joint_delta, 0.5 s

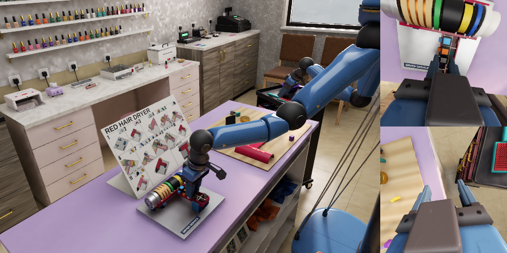R joints 5 2 118 0 -90 0, 533 -255 119, 50 -5 -87, -9 -100 0, 68. L joints 57 47 45 10 -85 -58, 456 726 76, 20 0 -98, 0 -100 0, 25. Torso joints 722. Base. Camera -39 1313 730, 57 -68 -46, -78 -63 -4

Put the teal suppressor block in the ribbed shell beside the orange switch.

R501500499501500499500 L450407710500395564513 B500500500
